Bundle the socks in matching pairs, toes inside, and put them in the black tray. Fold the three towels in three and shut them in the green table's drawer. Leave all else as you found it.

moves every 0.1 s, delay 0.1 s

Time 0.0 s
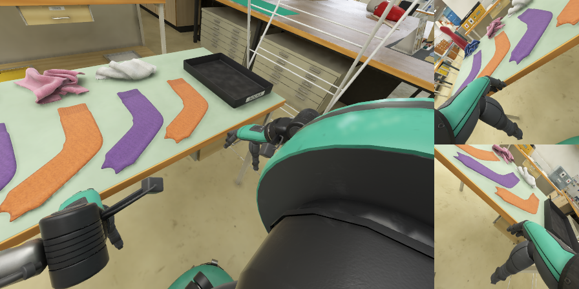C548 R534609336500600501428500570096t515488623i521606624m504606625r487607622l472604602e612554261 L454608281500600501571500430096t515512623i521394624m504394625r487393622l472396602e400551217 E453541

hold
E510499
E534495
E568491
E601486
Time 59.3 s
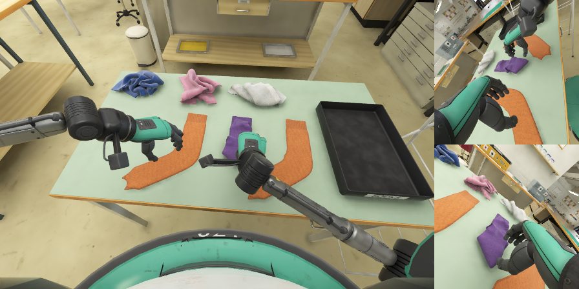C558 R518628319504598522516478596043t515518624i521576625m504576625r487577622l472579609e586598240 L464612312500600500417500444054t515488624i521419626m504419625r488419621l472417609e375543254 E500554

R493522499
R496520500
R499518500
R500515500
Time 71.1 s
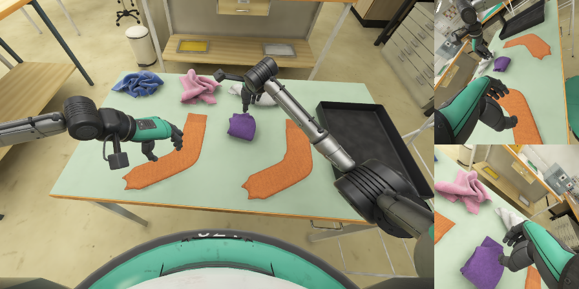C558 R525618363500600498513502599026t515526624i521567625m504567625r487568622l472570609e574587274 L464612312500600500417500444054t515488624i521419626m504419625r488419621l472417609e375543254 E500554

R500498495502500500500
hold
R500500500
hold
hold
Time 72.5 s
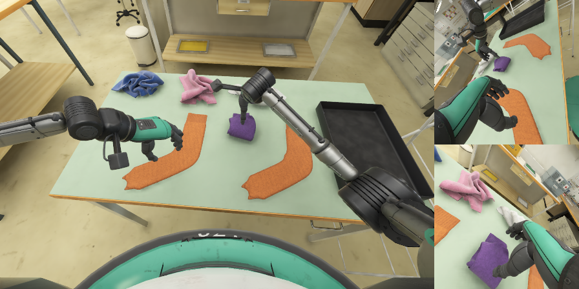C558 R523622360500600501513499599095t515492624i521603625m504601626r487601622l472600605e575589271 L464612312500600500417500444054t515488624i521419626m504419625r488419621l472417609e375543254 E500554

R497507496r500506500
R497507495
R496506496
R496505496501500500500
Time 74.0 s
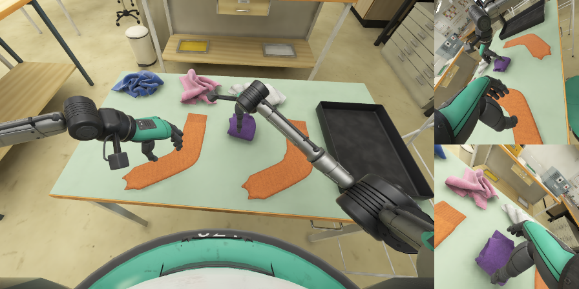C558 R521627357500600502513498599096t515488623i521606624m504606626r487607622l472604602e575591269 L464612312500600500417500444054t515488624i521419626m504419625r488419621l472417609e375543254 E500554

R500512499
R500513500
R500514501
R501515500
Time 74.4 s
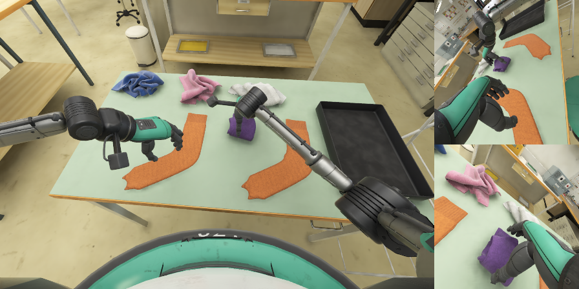C558 R521633357500600502513498599096t515488623i521606624m504606626r487607622l472604602e574592268 L464612312500600500417500444054t515488624i521419626m504419625r488419621l472417609e375543254 E500554

R501515499
R500514499
R500513500
R500510500
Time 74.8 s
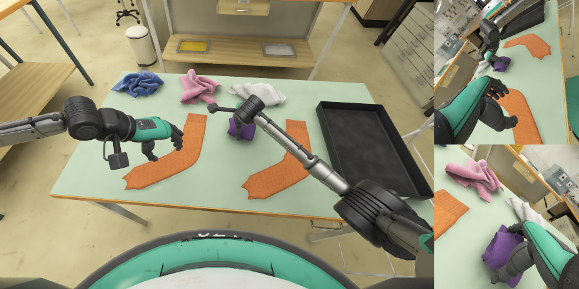C558 R521639357500600501513499599096t515488623i521606624m504606626r487607622l472604602e573593266 L464612312500600500417500444054t515488624i521419626m504419625r488419621l472417609e375543254 E500554

R500508500
hold
R500501500
hold
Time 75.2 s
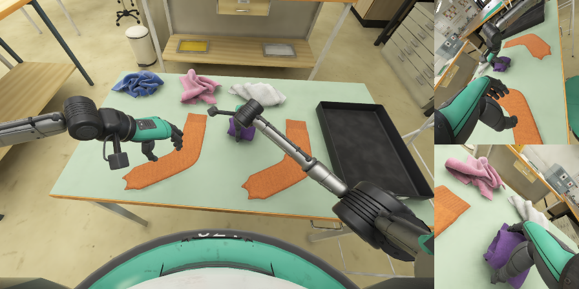C558 R521641357500600502513498599096t515488623i521606624m504606625r487607622l472604602e573593266 L464612312500600500417500444054t515488624i521419626m504419625r488419621l472417609e375543254 E500554

hold
Ri501500500
hold
Rm501500500
hold
Ri500501499
Ri500502499
hold
Rm500500499
hold
Ri500504498
Ri500505498
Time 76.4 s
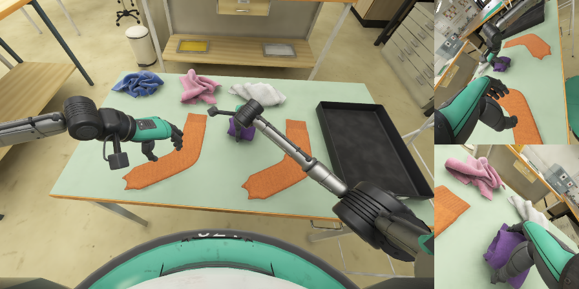C558 R521641357500600502513498599096t515488623i521605624m504607625r487607622l472604602e573593266 L464612312500600500417500444054t515488624i521419626m504419625r488419621l472417609e375543254 E500554

Rm500500501
Ri500505498
Ri500505498
hold
Rt500508502i500499500m499498500r500497500l500498501
Rt500514502i500491501m500492500r500492500l500494503
Rt500517501i500487501m500488500r500488500l501490505
Rt500512500i500489500m500488500r500489500l500489505
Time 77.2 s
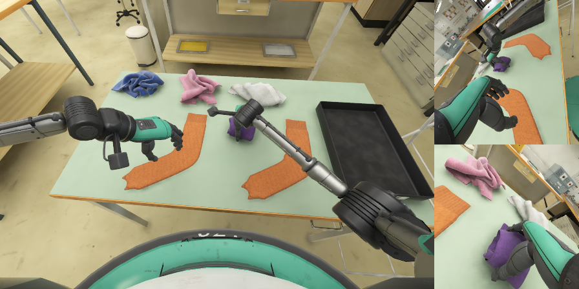C558 R521641357500600502513498599088t515498625i521600626m504602625r487601622l472598606e573593266 L464612312500600500417500444054t515488624i521419626m504419625r488419621l472417609e375543254 E500554

Rt500510500i500489500m500488500r500489500l500488503
Rt500512500i500488500m500488500r500489500l500489501
Rt500514500i500487500m500488500r500489500l500489500
Ri500488500m500488500r500489500l500496500
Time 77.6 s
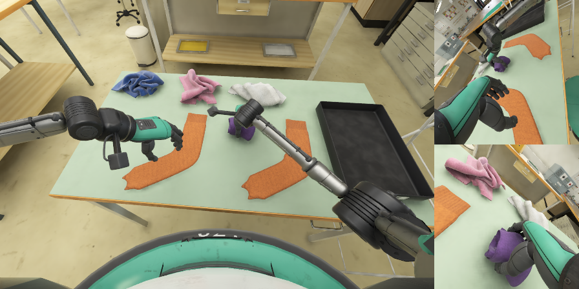C558 R521641357500600502513498599059t515512625i521585625m504586625r487587622l473583609e573593266 L464612312500600500417500444054t515488624i521419626m504419625r488419621l472417609e375543254 E500554

Rt500503500i500494500m500489500r500489500l500495500
Rt500502500i500495500m500495500r500495500
Rt500498500i500499500m499500500r500494500l500496500
Rt501514497i500492499m500498499r500495500l500496500
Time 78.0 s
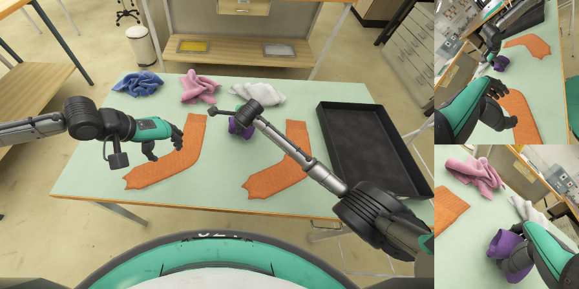C558 R521641357500600502513498599044t515518625i521577625m504576625r487576622l472577609e573593266 L464612312500600500417500444054t515488624i521419626m504419625r488419621l472417609e375543254 E500554

Rt502529492i500485497m500493498
Rt503536487i500480495m501489497r500497499l500497500
Rt502523492i500486496m500491498r500495499l500496500
Rt500507499i500492499m500495500r500494500l500494500
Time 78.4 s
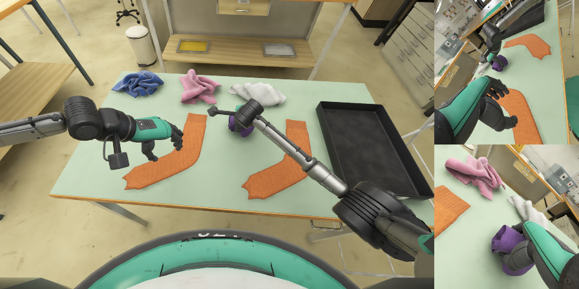C558 R521641357500600502513498599013t516539619i521567624m504569623r487571622l472573609e573593266 L464612312500600500417500444054t515488624i521419626m504419625r488419621l472417609e375543254 E500554

Rt500500502i499495500m500498501r500494500
Rt500498502i500496500r500495500l500496500
Rt500498501i500497500m500498501r500495500l500496500
Rt500498501i500498500
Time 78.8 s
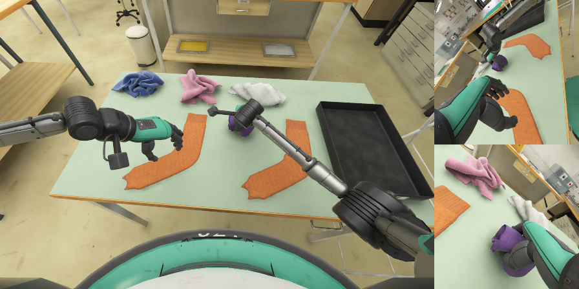C558 R521641357500600502513498599017t516534622i521566624m504567624r487565622l472567609e573593266 L464612312500600500417500444054t515488624i521419626m504419625r488419621l472417609e375543254 E500554

Rt499498501
Rt499498501i500499500r500498500l501498500
hold
Rt500499500r500498500
Rl500499500
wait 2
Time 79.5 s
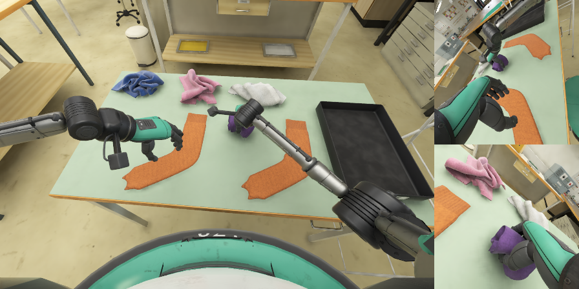C558 R521641357500600502513498599022t515528624i521565625m504565625r487561622l472562609e573593266 L464612312500600500417500444054t515488624i521419626m504419625r488419621l472417609e375543254 E500554

hold
hold
hold
hold
hold
Rt499500500
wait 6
R500496500
R500490500
R501485500
R502482500t500501500
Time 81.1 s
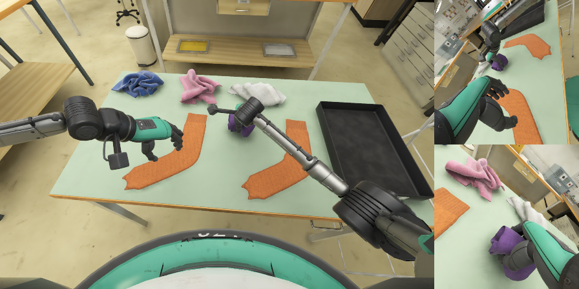C558 R521638357500600502513498599023t515528624i521565625m504565625r487561622l472562609e573593266 L464612312500600500417500444054t515488624i521419626m504419625r488419621l472417609e375543253 E500554

R502478500
R503476500e506494506
R505476500
R507478500
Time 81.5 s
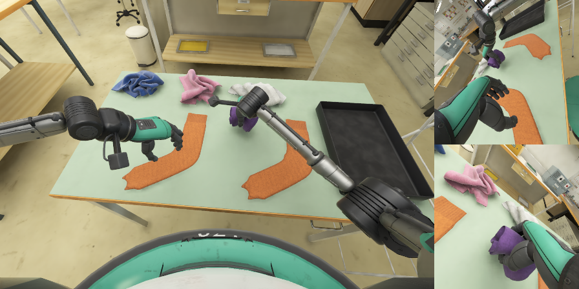C558 R522628357500600502513498599023t515528624i521565625m504565625r487561622l472562609e576591268 L464612312500600500417500444054t515488624i521419626m504419625r488419621l472417609e375543254 E500554

R511479500
R513480500
R516482500
R518485500
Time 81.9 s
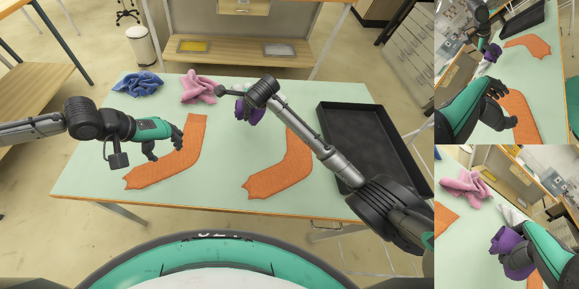C558 R527620357500600502513498599023t515528624i521565625m504565625r487561622l472562609e580589268 L464612312500600500417500444054t515488624i521419626m504419625r488419621l472417609e375543254 E500554

R517487500
R516489500
R514491500
R512494500
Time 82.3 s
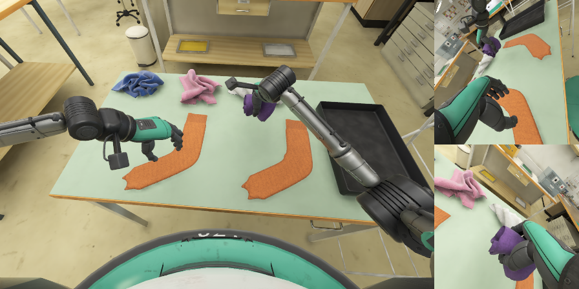C558 R534616357500600502513498599023t515528624i521565625m504565625r487561622l472562609e584588267 L464612312500600500417500444054t515488624i521419626m504419625r488419621l472417609e375543254 E500554

R506496500
hold
hold
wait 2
R508500500
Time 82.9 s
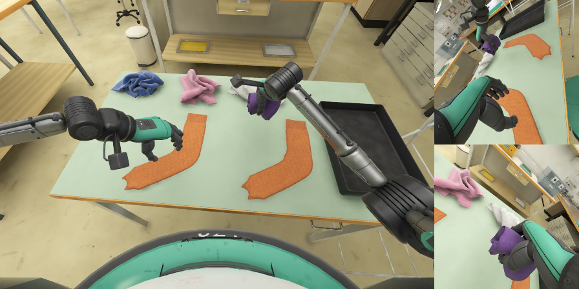C558 R536615357500600502513498599023t515528624i521565625m504565625r487561622l472562609e585587267 L464612312500600500417500444054t515488624i521419626m504419625r488419621l472417609e375543254 E500554

R517500500
R526500500
R530500500
R534500500
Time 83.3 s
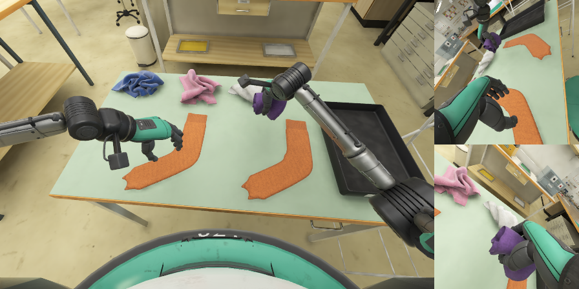C558 R543615357500600502513498599023t515528624i521565625m504565625r487561622l472562609e590586264 L464612312500600500417500444054t515488624i521419626m504419625r488419621l472417609e375543254 E500554

R537499500e523491489
R539500500
R540500500
R539500500
